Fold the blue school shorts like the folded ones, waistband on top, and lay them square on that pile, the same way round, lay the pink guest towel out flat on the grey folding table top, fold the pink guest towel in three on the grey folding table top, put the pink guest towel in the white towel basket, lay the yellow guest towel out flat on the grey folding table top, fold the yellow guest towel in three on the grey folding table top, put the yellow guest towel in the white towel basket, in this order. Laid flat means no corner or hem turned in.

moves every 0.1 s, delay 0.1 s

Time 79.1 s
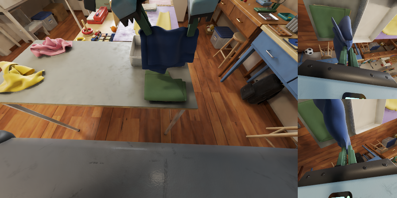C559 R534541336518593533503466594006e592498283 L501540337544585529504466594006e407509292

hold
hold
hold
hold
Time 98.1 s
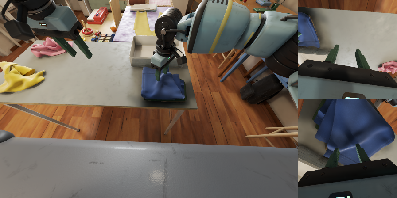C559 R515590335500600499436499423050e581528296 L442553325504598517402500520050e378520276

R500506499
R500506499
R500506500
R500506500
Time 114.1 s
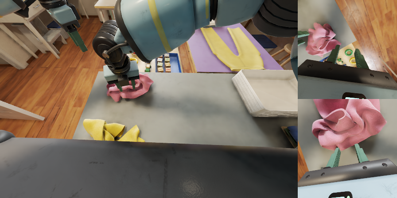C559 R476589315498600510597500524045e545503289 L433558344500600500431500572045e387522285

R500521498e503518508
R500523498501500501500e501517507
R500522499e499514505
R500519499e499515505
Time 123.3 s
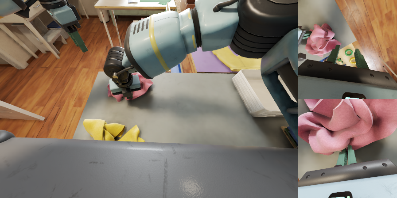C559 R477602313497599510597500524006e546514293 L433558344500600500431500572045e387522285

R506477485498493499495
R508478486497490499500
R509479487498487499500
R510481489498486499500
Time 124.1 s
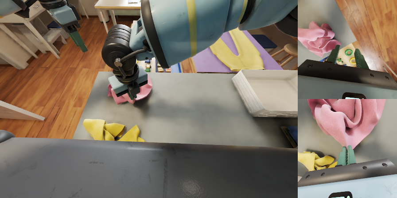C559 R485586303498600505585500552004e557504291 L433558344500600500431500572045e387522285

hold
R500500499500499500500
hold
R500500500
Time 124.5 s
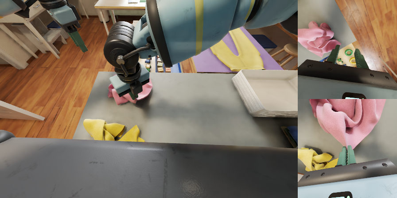C559 R486585302498600504583500555004e559504291 L433558344500600500431500572045e387522285

R500500500500499500500 L501500500500500500495
R503500499499495500500 L507502502500502500500
R506500498499491499500 L513503504500504500500
R509501497499488499500 L519504505500504500500
R509501496500486499500 L521505505500504500500
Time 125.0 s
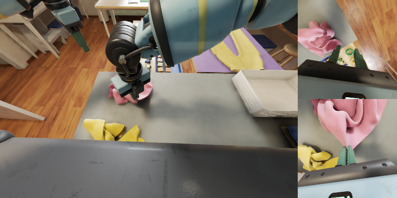C559 R487585302498600503579500561004e561504292 L436559345500600500433500574040e389523286

R510500495499485499500 L524507505500505500500
R510500495499484499500 L525508505500506500500
R510501496499484499500 L527510505500506500500
R510501497499483499500e509501500 L529511505501506500500
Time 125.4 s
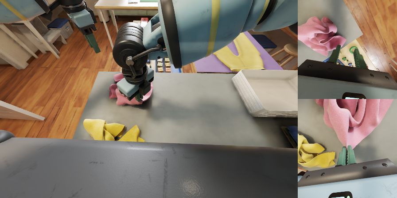C559 R491585300499600502564500577004e565505292 L446562347500600500438500579040e396524291

R511501497499482499500e510501500 L531512504501507500500e520501510
R511500497499482499500e510501500 L533512502500507500500
R510500498499482499500 L534513501500507500500
R509501499499482500500 L533515500500507500500
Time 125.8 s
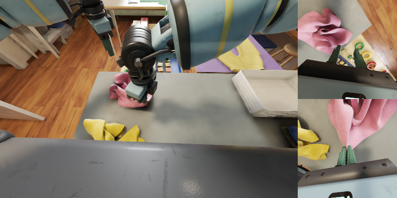C559 R496586298500600500542500591004e569506292 L459567349500600500447500585040e405525296

R509502499500482500500 L534517499500507500500
R510501499500482500500 L534517499500506499500
R509501498500483500500 L534518499500507499500
R508501499500484500500 L533518499501507500500e524505506
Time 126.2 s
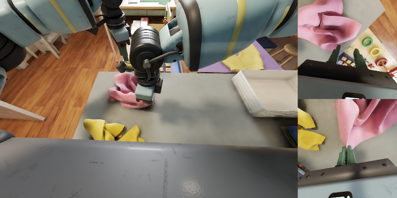C559 R500586298500600500517500599004e573508292 L474574349500600500455500590040e415529300

R507502499500485500500 L532519499501506500500
R506501500500486500500 L530518499500505500500
R505501500500487500500 L527518499500505500500
R505501500499489500500 L523514500500504500500
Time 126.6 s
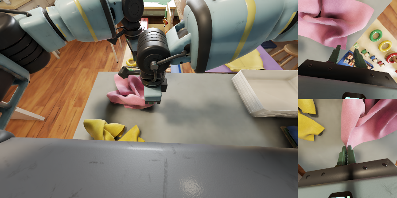C559 R503587298500600500495500600004e577509293 L488582349500600500464500593040e426532302

R503501499499493500500 L514509500500502500500
hold
R500500500
hold
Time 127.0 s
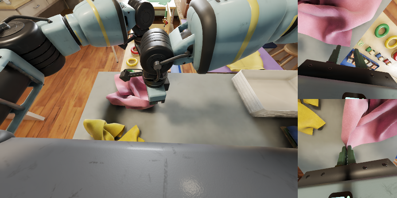C559 R504587298500600499484501599004e578511293 L494586349499600500467500595040e432534303

hold
hold
L503509498500499500500
L505519497500497500500
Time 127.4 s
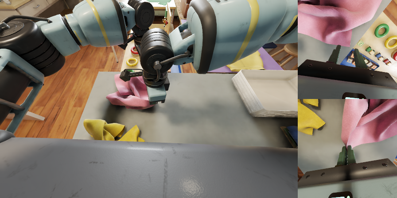C559 R504587298500600499484501599004e579511293 L494586349500600500467500594040e432534303

L507526496500496499500
L508526496500496499500
L507526495500497500500e504510500
L506522496500497500500
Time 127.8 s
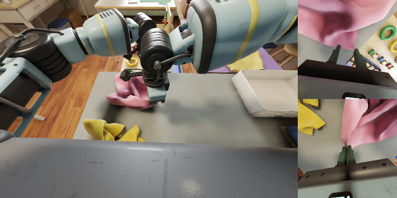C559 R504587298500600499484501599004e579511293 L497597347500600500462500593040e433540303

L504513498
hold
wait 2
L500500500
L500502500
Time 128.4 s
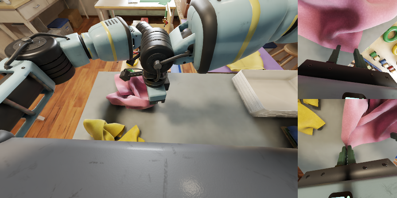C559 R504587298500600499484500599004e579510293 L498602346500600500460500592040e435542303

L500503500
L500503500
L500503500
L500504499
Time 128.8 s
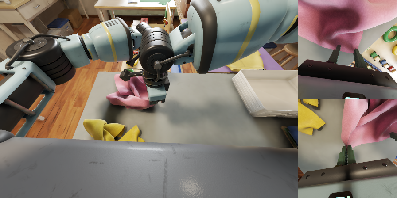C559 R504587298500600499484501599004e579510293 L498603346500600500460500592040e435542303

L500504499
L500504500
hold
L500503500
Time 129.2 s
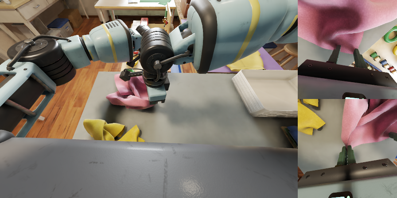C559 R504587298500600499484500599004e579510293 L499604346500600500460500592040e435543303

hold
L500504500
hold
L500503500
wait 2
L500503499500500500490
L501504498500500500490
L501504497500500500490
L501503497500500500490
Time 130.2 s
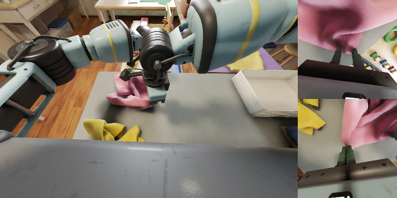C559 R504587298500600499484500599004e579510293 L499604346500600500460500592031e435543303

L501504497500500500490
L501504497500500500490
L501504497500500500492
L501503497499500500495
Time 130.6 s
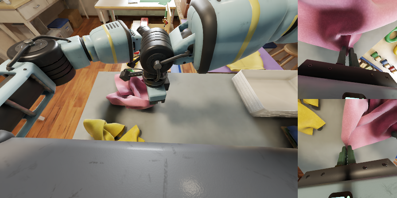C559 R504587298500600499484500599004e579510293 L499604345501600501460500592011e434543303

hold
L500504498
hold
L500504498500500500490
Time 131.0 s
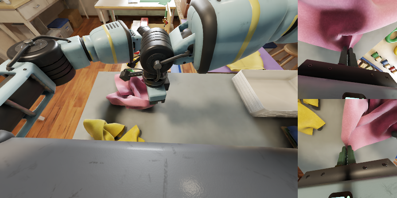C559 R504587298500600499484501599004e579510293 L499604344501600500460500592005e434543303

hold
L500504499
hold
hold
R502495498501497500500 L499491499499499501500
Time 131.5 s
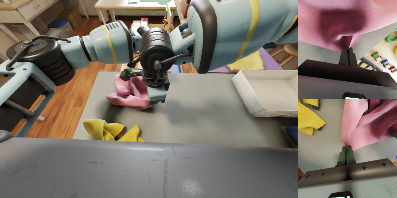C559 R504587298500600499484500599004e579510293 L500604344501600501460500592004e434543303

R505489496501494500500 L498479498499498501500
R507485495500492499500 L497470498500497500500
R508484495500490499500e507489494 L495468498500497500500
R509483497501489499500 L494469498500494500500
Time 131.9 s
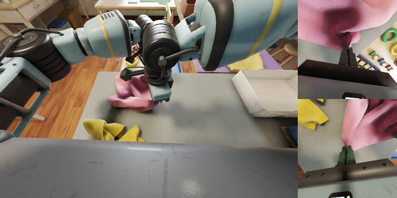C559 R506582296500600500476500597004e581508291 L498594343500600500458500591004e433540303

R511483500501487498500 L494469497501491499500
R514482502501485496500 L492471496502489497500e484482498
R517480504502484496500 L489472495502487496500e480484497
R519479507503483496500 L487473494502486496500e478488496
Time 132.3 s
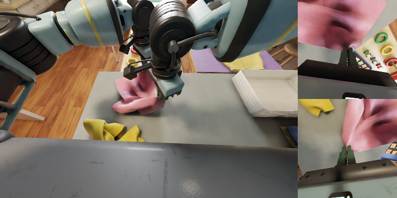C559 R512574296504600503457499590004e585504289 L495581342503600503446499584004e428533302

R520479509503483495500 L486473493503486496500e477489495
R520479510503483495500 L485473493503486496500e477488494
R518478511503482495500 L485474492503485496500e478486493
R515478512502482495500 L486474491503485496500
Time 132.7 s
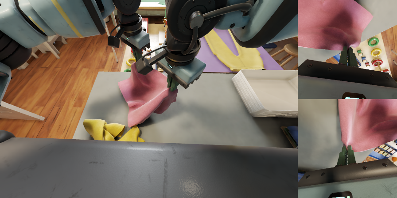C559 R521565300509599509435498576004e591500285 L489570339508599509429499571004e418527300

R510477512503482496500 L488472490503485496500
R507476512505482496500 L489472490504484497500
R505476512506482497500 L490472490505484498500
R504476512506482497500 L491473489506484498500
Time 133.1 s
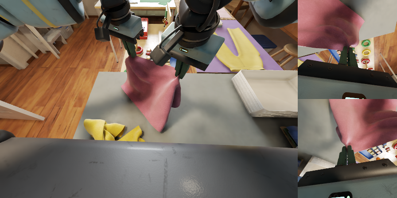C559 R525555305511598518417499556004e594498282 L484558335510598518415499553004e409522297

R504476513506483497500 L492473488506484498500
R502477513506484498500 L492474488506485498500
R502478514506484498500 L492475488505485498500e493482491
R502478513506485498500 L493477489505486498500
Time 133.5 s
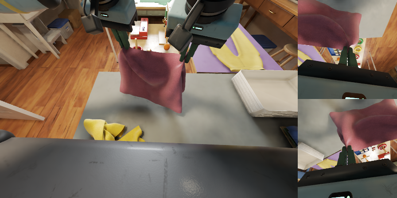C559 R526545311509595529406498534004e597496279 L480547329508595529405498532004e405516293

R502479513506485498500e505505500 L494478488505487499500
R501480512505486498500e505505501 L495479488505487499500
R501483512505488498500 L495481490504488499500
R500483511505489498500 L495483490504490499500
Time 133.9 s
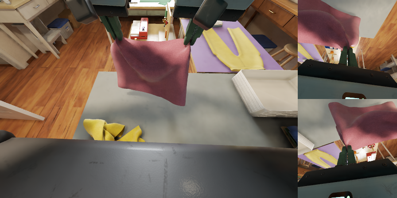C559 R527536316504592538401499513004e599496278 L477537324503592538401498512004e403508290

R500485510504490498500 L496485491503491499500
R500491506502493499500 L498491495502494499500
hold
L500500500500499500500
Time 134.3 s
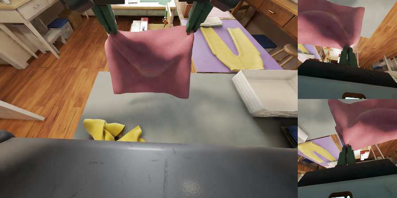C559 R527530320501590543400501501004e600496278 L476531321501591542400500502004e403504288

hold
hold
hold
hold
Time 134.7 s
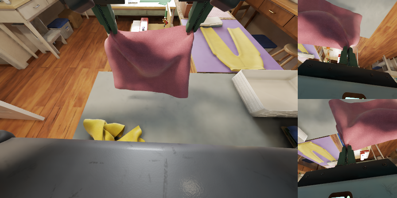C559 R527531320501590543400501502004e600496277 L476531321500591542400500502004e403504288

hold
hold
hold
hold
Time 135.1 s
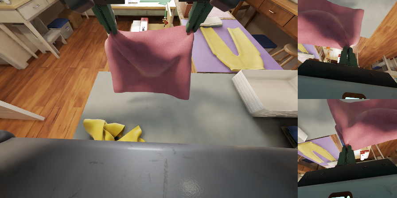C559 R527531320501590543400501502004e600496277 L476531321500591542400500502004e403504288

hold
hold
hold
hold
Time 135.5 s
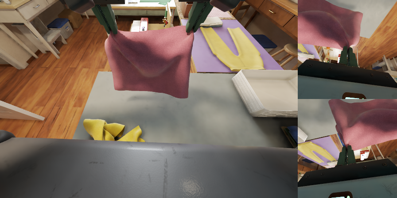C559 R527531320501590543400501502004e600496277 L476531321500591542400500502004e403504288

hold
hold
hold
hold
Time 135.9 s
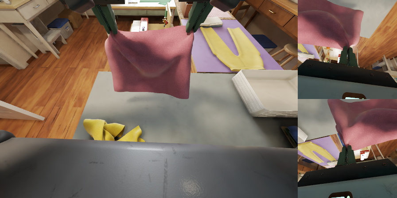C559 R527531320501590543400501502004e600496277 L476531321500591542400500502004e403504288

hold
hold
hold
hold
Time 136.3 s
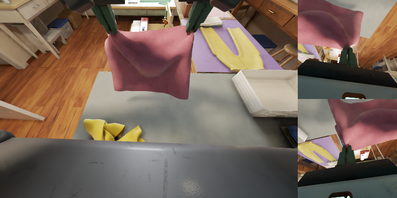C559 R527531320501590543400501502004e600496277 L476531321500591542400500502004e403504288

hold
hold
hold
hold
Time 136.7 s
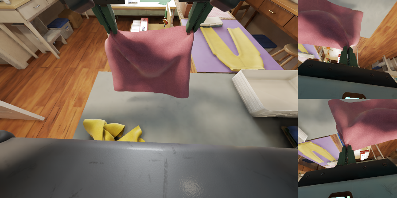C559 R527531320501590543400501502004e600496277 L476531321500591542400500502004e403504288

hold
hold
hold
hold
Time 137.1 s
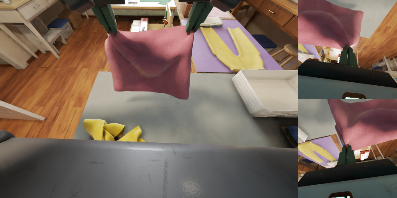C559 R527531320501590543400501502004e600496277 L476531321500591542400500502004e403504288

hold
hold
hold
hold
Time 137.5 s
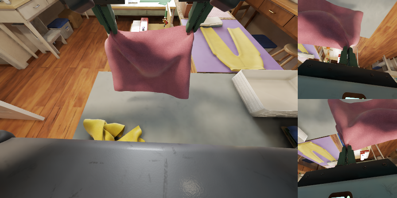C559 R527531320501590543400501502004e600496277 L476531321500591542400500502004e403504288

hold
hold
hold
hold
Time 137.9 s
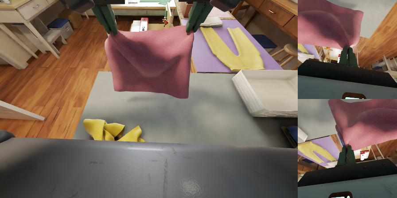C559 R527531320501590543400501502004e600496277 L476531321500591542400500502004e403504288

hold
hold
hold
hold
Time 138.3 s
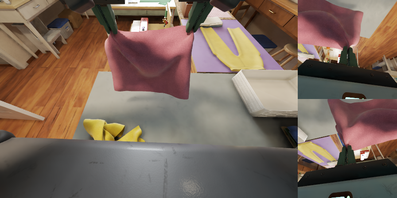C559 R527531320501590543400501502004e600496277 L476531321500591542400500502004e403504288

hold
hold
B499498500
B496494500
B493488500
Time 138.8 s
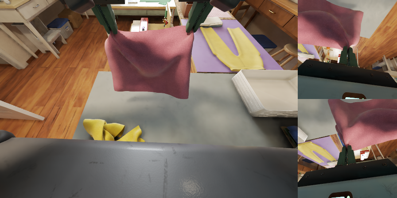C559 R527531320501590543400501502004e600496277 L476532321500591542400500502004e403504288

B491482500
B488478500
B485474500
B483471500
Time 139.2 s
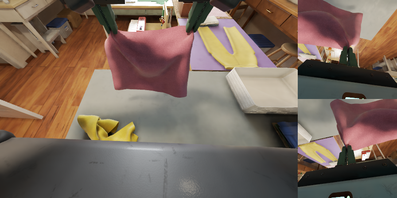C559 R527531320501590543400501502004e598496278 L476532321500591542400500502004e401504288

B482468500
B481465499
R501500500 B480464499
B480464500
